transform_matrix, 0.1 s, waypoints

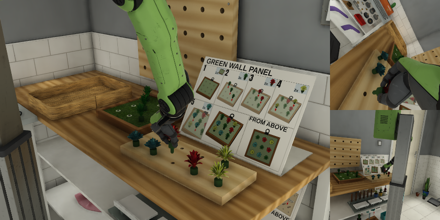R 128 -446 102, 32 -23 -92, 65 76 4, 15, tips 16 29 124, 21 59 125, 4 58 126, -13 60 122. Base. Camera -747 -639 549, 91 21 -36, 21 -98 -4
matrix: -0.685 0.653 0.324 0.128 0.610 0.757 -0.234 -0.446 -0.398 0.037 -0.917 0.102; gripper: 0.015; thumb: 0.016 0.029 0.124; index: 0.021 0.059 0.125; middle: 0.004 0.058 0.126; ring: -0.013 0.060 0.122
base: 0.000 0.000 0.000

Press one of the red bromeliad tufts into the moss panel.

matrix: -0.796 0.471 0.381 0.137 0.456 0.880 -0.134 -0.444 -0.399 0.067 -0.915 0.133; gripper: 0.001; thumb: 0.016 0.042 0.120; index: 0.020 0.052 0.123; middle: 0.004 0.053 0.123; ring: -0.012 0.057 0.121
